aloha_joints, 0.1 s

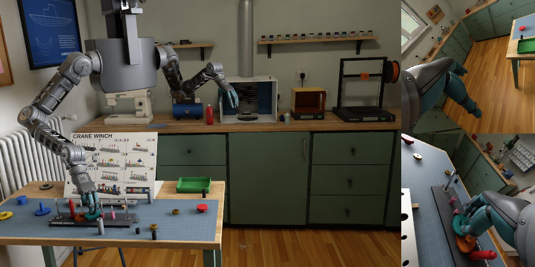R joints -14 47 -8 99 27 -41 24, 461 -423 59, 3 -2 -100, 100 -5 3, 25, tips 16 25 124, 25 65 125, 6 65 125, -10 43 57. L joints -39 28 50 144 56 -82 -1, 303 439 309, 0 0 -100, -100 0 0, 96, tips 15 12 123, 21 -106 124, 4 -106 125, -13 -107 122. Torso joints 523. Base. Camera 1612 -774 660, -76 59 -28, 63 78 -5
[-0.684, 0.494, 0.874, 2.510, 0.974, -1.423, -0.016, 1.00, 0.015, 0.012, 0.123, 0.021, -0.106, 0.124, 0.004, -0.106, 0.125, -0.013, -0.107, 0.122, -0.236, 0.821, -0.144, 1.733, 0.477, -0.715, 0.424, 0.26, 0.016, 0.025, 0.124, 0.025, 0.065, 0.125, 0.006, 0.065, 0.125, -0.010, 0.043, 0.057, 0.523, 0.000, 0.000, 0.000]

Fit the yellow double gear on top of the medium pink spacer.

[-0.685, 0.493, 0.874, 2.510, 0.973, -1.423, -0.017, 1.00, 0.015, 0.012, 0.123, 0.021, -0.106, 0.124, 0.004, -0.106, 0.125, -0.013, -0.107, 0.122, -0.268, 0.928, -0.116, 1.810, 0.607, -0.724, 0.378, 0.38, 0.015, 0.022, 0.124, 0.024, 0.072, 0.125, 0.006, 0.073, 0.125, -0.010, 0.040, 0.064, 0.523, 0.000, 0.000, 0.000]
